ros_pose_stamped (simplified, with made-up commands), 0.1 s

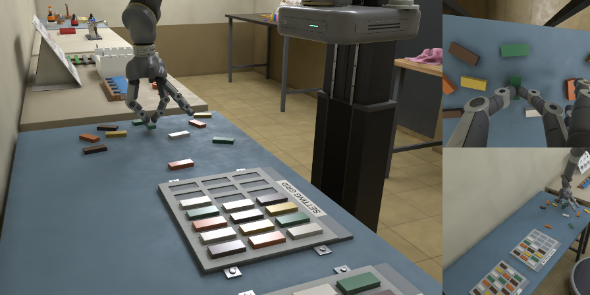R 520 -183 49, -2 1 -100, -100 8 2, 1, tips 0 -13 176, 30 115 165, 0 12 178, -30 114 166. Base. Camera 900 965 419, -44 -82 -37, -88 47 0
pose: {position: {x: 0.5198, y: -0.1831, z: 0.0486}, orientation: {x: 0.677, y: -0.736, z: -0.007, w: 0.004}}
gripper: {position: 0.0011}
thumb: {thumb_x: 0.0000, thumb_y: -0.0126, thumb_z: 0.1759}
index: {index_x: 0.0303, index_y: 0.1150, index_z: 0.1648}
middle: {middle_x: 0.0000, middle_y: 0.0118, middle_z: 0.1781}
ring: {ring_x: -0.0303, ring_y: 0.1141, ring_z: 0.1657}
base: {forward: 0.0000, left: 0.0000, turn_left: 0.000}

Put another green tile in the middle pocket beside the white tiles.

pose: {position: {x: 0.5207, y: -0.1518, z: 0.0665}, orientation: {x: 0.721, y: -0.693, z: -0.011, w: 0.006}}
gripper: {position: 0.0000}
thumb: {thumb_x: 0.0000, thumb_y: -0.0063, thumb_z: 0.1730}
index: {index_x: 0.0303, index_y: 0.1070, index_z: 0.1698}
middle: {middle_x: 0.0000, middle_y: 0.0002, middle_z: 0.1735}
ring: {ring_x: -0.0303, ring_y: 0.1061, ring_z: 0.1707}
base: {forward: 0.0001, left: 0.0000, turn_left: 0.000}
